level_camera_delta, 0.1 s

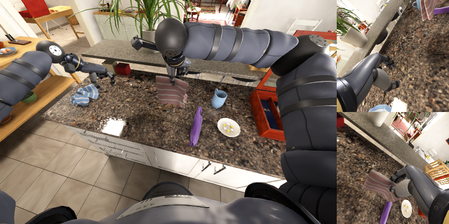R 23 290 391, 0 100 1, 30 -1 95, 0, tips 15 42 123, 23 56 125, 6 57 124, -10 43 56, -22 42 51. L -325 375 475, 1 100 1, -75 2 -66, 42, tips 15 -18 124, 24 -75 126, 7 -75 125, -10 -40 66, -21 -39 60. Base. Head -6 52. Camera 547, 0 78 62, 100 0 0

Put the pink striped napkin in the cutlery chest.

R506497503500518500500t501512495i499493498m500493497r500500500l500500500 L500500500500500500501t500500500i500501500m500500500r500500499l500500500 B500500500
